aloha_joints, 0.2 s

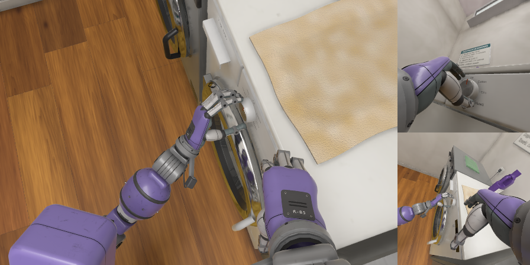R joints 39 137 65 67 117 -111 22, 420 -297 1150, 0 0 -100, 100 0 0, 96, tips 15 -12 123, 21 106 124, 4 106 125, -13 107 122. L joints 84 -22 -32 80 -7 -4 54, 660 -260 881, 44 -90 0, -51 -26 -82, 66, tips 15 -6 125, 21 -87 126, 4 -87 125, -12 -87 122. Torso joints 100. Camera 351 -209 1668, 30 4 -95, 13 -99 -1
[1.469, -0.389, -0.562, 1.403, -0.130, -0.077, 0.943, 0.69, 0.015, -0.006, 0.125, 0.021, -0.087, 0.126, 0.004, -0.087, 0.125, -0.012, -0.087, 0.122, 0.680, 2.397, 1.138, 1.163, 2.044, -1.936, 0.377, 1.00, 0.015, -0.012, 0.123, 0.021, 0.106, 0.124, 0.004, 0.106, 0.125, -0.013, 0.107, 0.122, 0.100]

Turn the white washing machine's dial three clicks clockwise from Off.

[1.480, -0.415, -0.551, 1.362, -0.139, -0.059, 0.933, 0.66, 0.015, -0.009, 0.125, 0.021, -0.085, 0.126, 0.004, -0.083, 0.125, -0.012, -0.084, 0.122, 0.680, 2.396, 1.138, 1.164, 2.045, -1.935, 0.377, 1.00, 0.015, -0.012, 0.123, 0.021, 0.106, 0.124, 0.004, 0.106, 0.125, -0.013, 0.107, 0.122, 0.100]
